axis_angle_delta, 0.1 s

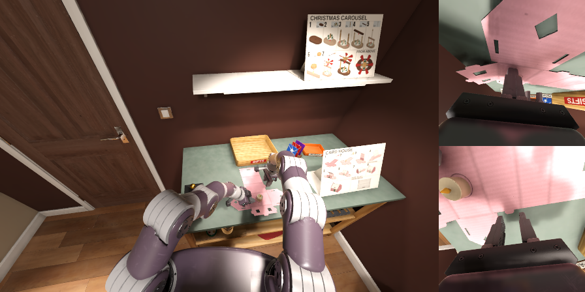R 566 -296 40, 0 -1 -100, 99 17 0, 32. L 448 -186 20, 12 -66 -74, 99 16 1, 0. Base. Camera 23 1 859, 73 2 -68, 2 -100 0

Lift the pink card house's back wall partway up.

right position: 0.0 0.0 -0.1; rotation: -0.06 -0.72 0.69 0.4
left position: -0.4 0.2 -1.5; rotation: 0.87 0.50 -0.03 1.3
base: 0.0 0.0 0.0
